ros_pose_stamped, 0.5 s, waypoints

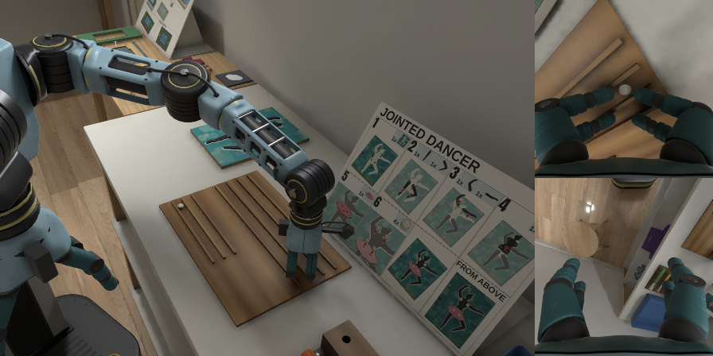R 562 -91 300, 0 0 -100, 0 100 0, 112, tips 19 -66 131, 19 66 131, -19 66 131, -19 -66 131. L 616 348 7, 0 0 -100, 51 -86 0, 20, tips 19 18 109, 19 -18 109, -19 -18 109, -19 18 109. Base. Camera 918 -184 711, -47 63 -62, 80 61 2
right_pose: {position: {x: 0.5620, y: -0.0914, z: 0.3002}, orientation: {x: 0.000, y: -1.000, z: 0.001, w: 0.001}}
right_gripper: {position: 0.1117}
right_thumb: {thumb_x: 0.0186, thumb_y: -0.0658, thumb_z: 0.1312}
right_index: {index_x: 0.0186, index_y: 0.0657, index_z: 0.1312}
right_middle: {middle_x: -0.0186, middle_y: 0.0657, middle_z: 0.1312}
right_ring: {ring_x: -0.0186, ring_y: -0.0657, ring_z: 0.1312}
left_pose: {position: {x: 0.6161, y: 0.3480, z: 0.0067}, orientation: {x: 0.965, y: 0.263, z: 0.000, w: 0.001}}
left_gripper: {position: 0.0202}
left_thumb: {thumb_x: 0.0185, thumb_y: 0.0182, thumb_z: 0.1091}
left_index: {index_x: 0.0186, index_y: -0.0182, index_z: 0.1089}
left_middle: {middle_x: -0.0186, middle_y: -0.0181, middle_z: 0.1092}
left_ring: {ring_x: -0.0186, ring_y: 0.0181, ring_z: 0.1091}
base: {forward: 0.0000, left: 0.0000, turn_left: 0.000}

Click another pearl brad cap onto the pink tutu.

right_pose: {position: {x: 0.5621, y: -0.0916, z: 0.3001}, orientation: {x: 0.000, y: -1.000, z: 0.000, w: 0.001}}
left_pose: {position: {x: 0.6165, y: 0.3476, z: 0.0064}, orientation: {x: 0.965, y: 0.264, z: 0.000, w: 0.001}}
left_gripper: {position: 0.0049}
left_thumb: {thumb_x: 0.0185, thumb_y: 0.0096, thumb_z: 0.1092}
left_index: {index_x: 0.0186, index_y: -0.0101, index_z: 0.1089}
left_middle: {middle_x: -0.0186, middle_y: -0.0100, middle_z: 0.1093}
left_ring: {ring_x: -0.0186, ring_y: 0.0100, ring_z: 0.1091}
base: {forward: 0.0000, left: 0.0001, turn_left: 0.000}
